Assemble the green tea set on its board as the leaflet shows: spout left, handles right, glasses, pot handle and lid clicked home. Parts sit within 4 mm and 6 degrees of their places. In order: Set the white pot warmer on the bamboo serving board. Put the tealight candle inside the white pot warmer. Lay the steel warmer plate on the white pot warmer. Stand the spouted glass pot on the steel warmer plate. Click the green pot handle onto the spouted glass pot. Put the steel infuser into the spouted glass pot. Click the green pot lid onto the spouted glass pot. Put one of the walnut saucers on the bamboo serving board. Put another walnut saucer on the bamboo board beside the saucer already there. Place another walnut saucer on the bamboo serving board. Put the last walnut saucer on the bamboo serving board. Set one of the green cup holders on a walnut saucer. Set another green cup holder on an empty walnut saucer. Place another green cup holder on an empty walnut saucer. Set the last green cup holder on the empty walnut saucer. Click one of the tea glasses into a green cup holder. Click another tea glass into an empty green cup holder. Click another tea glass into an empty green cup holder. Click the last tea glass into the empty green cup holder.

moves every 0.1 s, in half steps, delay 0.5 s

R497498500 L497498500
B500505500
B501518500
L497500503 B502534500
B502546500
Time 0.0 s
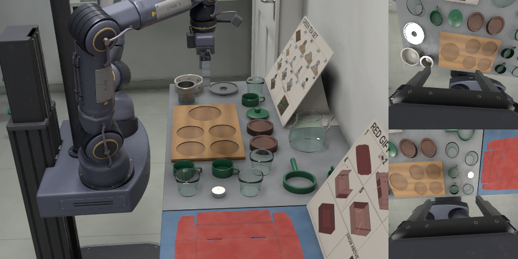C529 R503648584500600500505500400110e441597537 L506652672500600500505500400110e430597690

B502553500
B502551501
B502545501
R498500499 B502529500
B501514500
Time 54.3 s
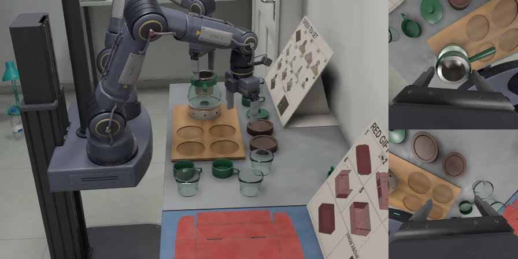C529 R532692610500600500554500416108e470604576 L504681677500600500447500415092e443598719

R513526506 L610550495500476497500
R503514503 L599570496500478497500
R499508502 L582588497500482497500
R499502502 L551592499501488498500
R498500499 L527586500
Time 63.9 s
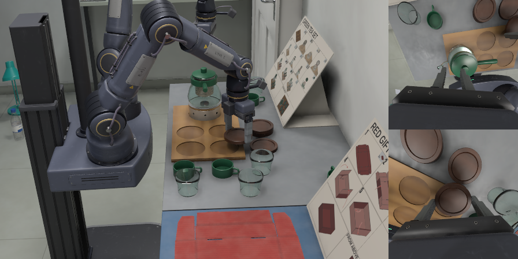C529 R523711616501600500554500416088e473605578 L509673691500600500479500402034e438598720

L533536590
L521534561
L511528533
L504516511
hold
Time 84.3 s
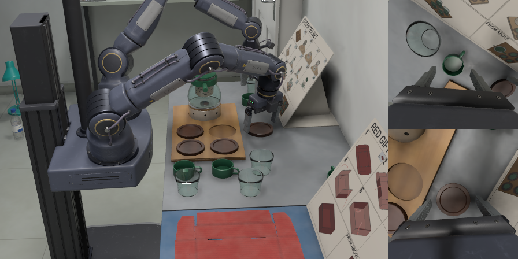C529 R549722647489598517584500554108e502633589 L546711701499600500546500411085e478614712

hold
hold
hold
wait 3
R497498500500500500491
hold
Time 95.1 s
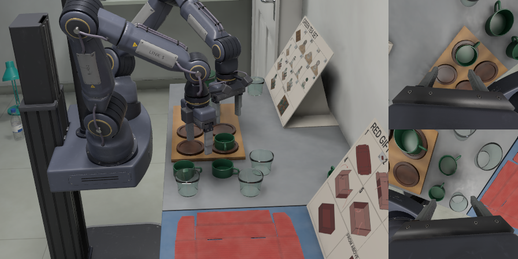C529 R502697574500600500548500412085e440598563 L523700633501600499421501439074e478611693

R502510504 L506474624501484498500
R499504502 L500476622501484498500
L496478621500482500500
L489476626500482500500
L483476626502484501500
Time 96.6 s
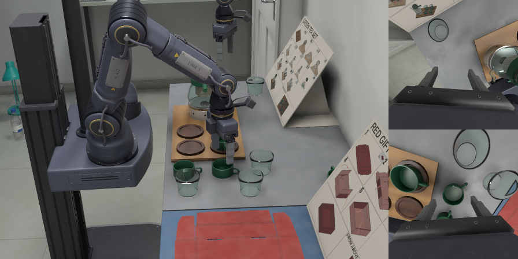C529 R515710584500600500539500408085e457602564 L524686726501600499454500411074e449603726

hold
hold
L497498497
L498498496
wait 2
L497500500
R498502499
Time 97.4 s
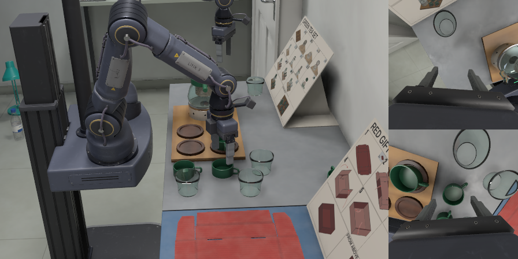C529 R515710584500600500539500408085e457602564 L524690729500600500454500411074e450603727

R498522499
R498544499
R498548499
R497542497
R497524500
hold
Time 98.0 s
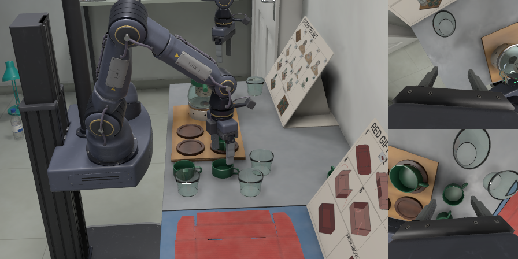C529 R515712584500600500539500408085e458603564 L524690728500600500454500411074e450603727

hold
R498498499500500500471
hold
hold
hold
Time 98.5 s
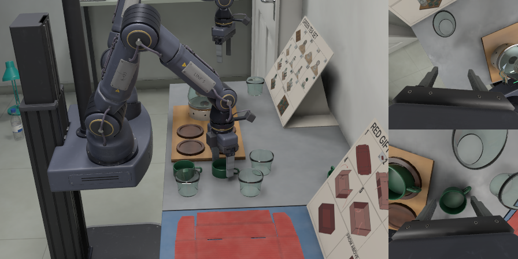C529 R515721584500600500539500408085e464605564 L524690728500600500454500411074e450603727

hold
hold
R497500500500500500491
hold
hold
R495476506500506500500
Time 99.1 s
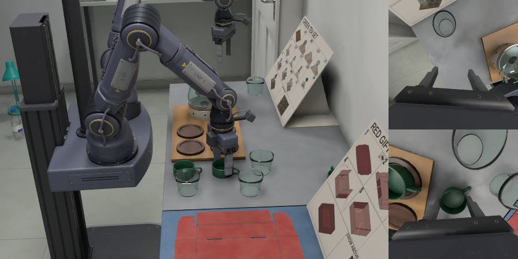C529 R515721584500600500539500408063e464605564 L524690728500600500454500411074e450603727

R486454517500516500500
R469446539500536500500
R453452560500556500500
R447464570500568500500
R443478572502570501500
R441484574502572501500
R444484573500570500500
R451486563500560500500
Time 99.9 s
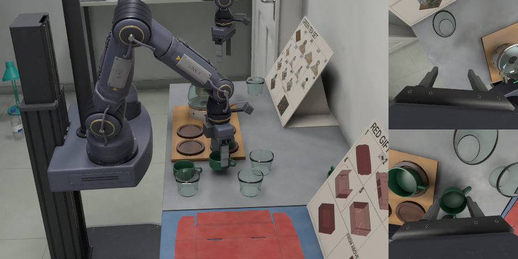C529 R510712589500600500521500402063e455601566 L524690728500600500454500411074e450603727

R460490550502550501500
R473500535503536500500 L498498499
R484508521501522498500
R491510511500510500500
R496506502
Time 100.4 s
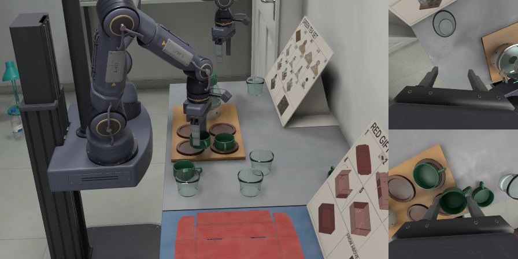C529 R496707608500600499460499408063e449598571 L524690728500600500454500411074e450603727

R497504500
R498502499
hold
hold
hold
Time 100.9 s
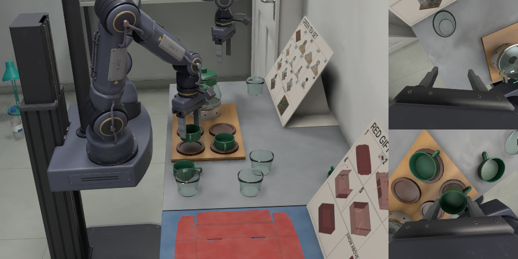C529 R491707615500600500440500420063e450597573 L524690728500600500454500411074e450603727

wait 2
R498516499
R498532499501500498500
R498534499
R498524499
R498518499
R498514499
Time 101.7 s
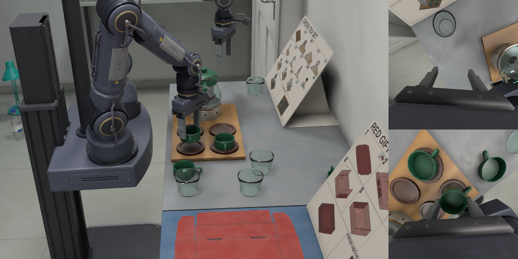C529 R491708615500600500440500420063e452597573 L524690728500600500454500411074e450603727

R498508499
hold
hold
R497500500
R497500500500500500511
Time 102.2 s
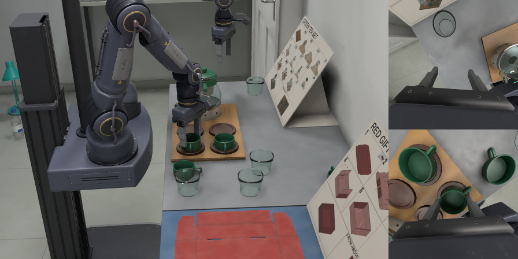C529 R491716615500600500440500420063e457598576 L524690728500600500454500411074e450603727

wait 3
R498498499
R498498499
R498494499
R498476496500498500500
R502456491501492498511
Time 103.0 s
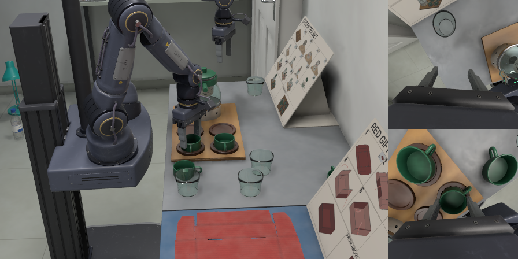C529 R491716615500600500440500420073e457598576 L524690728500600500454500411074e450603727

R510456479498476496500
R519466463497460495500
R526484451495444493500
R529494443497434492500
R523498440498428490500
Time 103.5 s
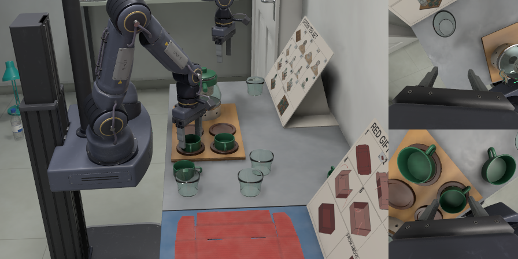C529 R491713615500600500441500420074e453598573 L524690728500600500454500411074e450603727

R510498443499428489500
R495498445499426489500
R482498450501428490500
R467498453502428491500
R459498456504430490500
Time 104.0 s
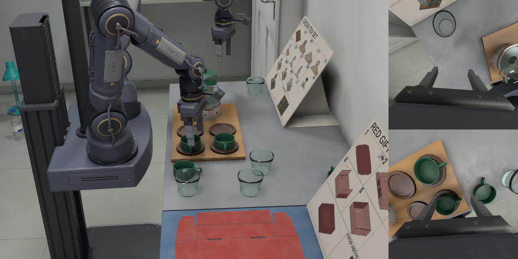C529 R497707603506600500482501402085e445598567 L524690728500600500454500411074e450603727

R458500463505438491500
R462502470504448493500
R475506481501464496500
R485512487501478498500
R491512492500490500500
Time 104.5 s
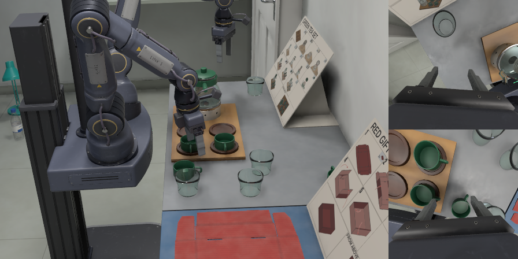C529 R493707590513599508546501411085e428597564 L524690728500600500454500411074e450603727

R495508496
R497504500
R497502500500500500500
hold
hold
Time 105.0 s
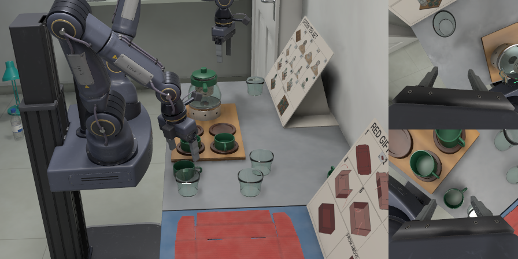C529 R487709584514598516573500432085e422598564 L524690728500600500454500411074e450603727

hold
R498522499
R497546497
R497550497
R497542500
R497524500498500499500
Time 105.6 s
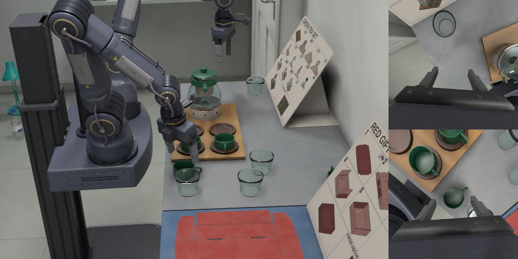C529 R486710584514598516574501433085e423598564 L524690728500600500454500411074e450603727

hold
hold
R498498499500500500471
hold
hold
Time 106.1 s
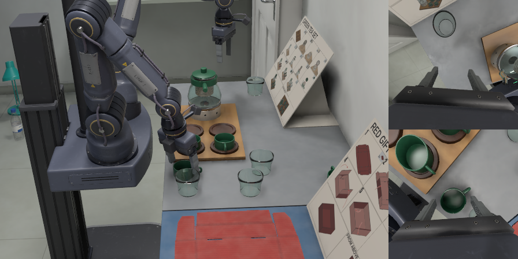C529 R486720584514598516574501433085e436598564 L524690728500600500454500411074e450603727

hold
hold
hold
hold
hold
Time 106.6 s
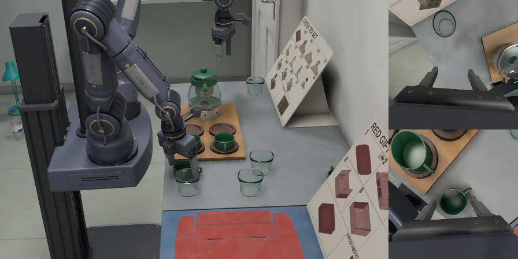C529 R486721583514598515574500433084e436598564 L524690728500600500454500411074e450603727

R499498502500500500492
hold
hold
R498500499
hold
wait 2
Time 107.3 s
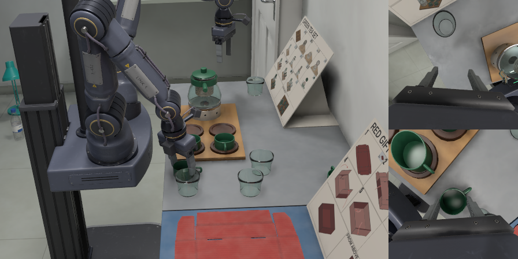C529 R486721584514598515574500433063e436598564 L524690728500600500454500411074e450603727

R500474503
R503448508500506500500
R513424527500520500500
R526418549500536500500
R536438568500548500500
R540468579501554498500
R537486585501558498500
R529492586503560500500
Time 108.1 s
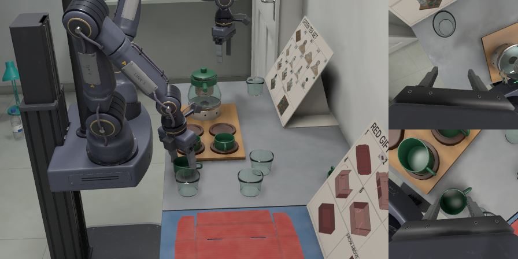C529 R487714585514598515572500430063e426597564 L524690728500600500454500411074e450603727

R518494587503560500500
R506494597501566498500
R493494603501570498500
R476496607501572498500
R469502600502568501500
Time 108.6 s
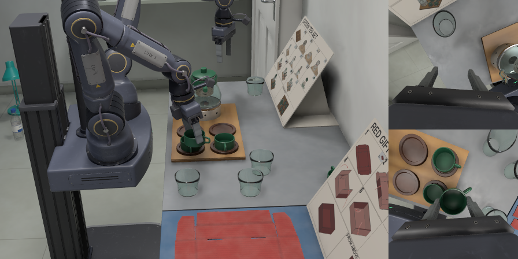C529 R496702604520598506533499406063e436597565 L524690728500600500454500411074e450603727

R470514583502558501500
R478526563503544500500
R485528535501526498500e531510543
R490522515e523508525
R497512503502504501500
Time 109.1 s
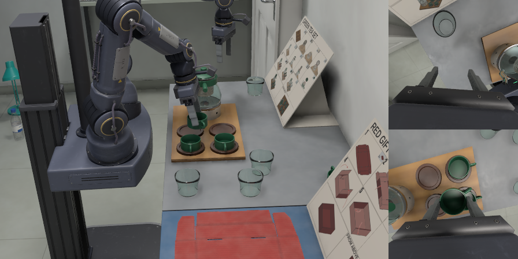C529 R495701630520598494474499404063e456597580 L524690728500600500454500411074e450603727

R498508499
hold
hold
R498500499
hold
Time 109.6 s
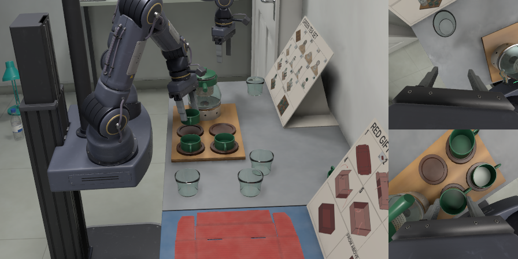C529 R491707642518598489448500415063e463599591 L524690728500600500454500411074e450603727

hold
hold
hold
hold
hold
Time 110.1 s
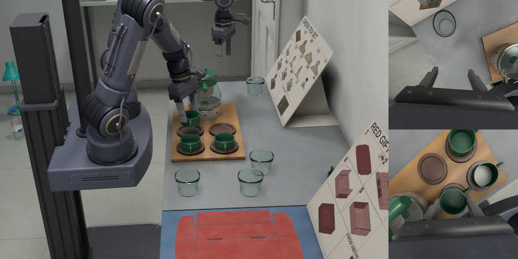C529 R491708642517598489448500415063e464599592 L524690728500600500454500411074e450603727

hold
R497498497
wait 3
R498500499501500498500
hold
hold
R498516499
R497532500498500499500
R497532500
R497522500
R497516497
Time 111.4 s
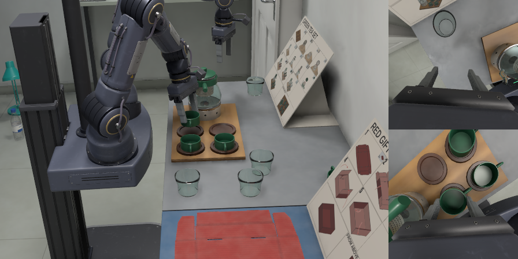C529 R491708642518598490448500415063e463599591 L524690728500600500454500411074e450603727

R497514497
R498508499
hold
hold
R500502497500500500511
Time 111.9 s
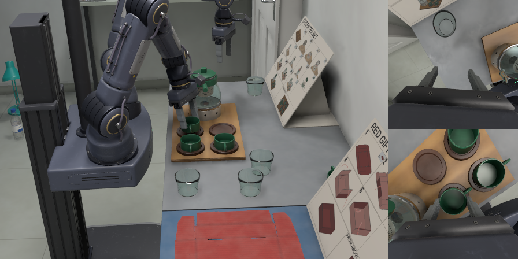C529 R490714642518598489447500415063e467601596 L524690728500600500454500411074e450603727

hold
hold
hold
hold
hold
R497494500 L501500498501498498516
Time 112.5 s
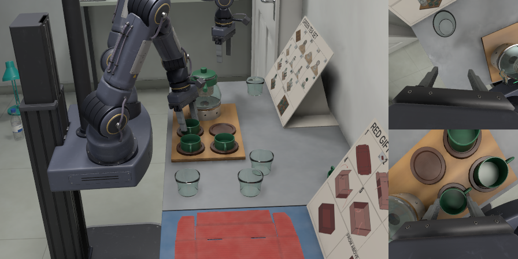C529 R490716642518598489448500415063e467601597 L524690728500600500454500411074e450603727

R498470499 L522508496500490500500
R498440499 L549518489500478500500
R500408497 L580528484500464500500e579538500
R498384499 L599536480500456500500
R501370498 L599540480500458500500
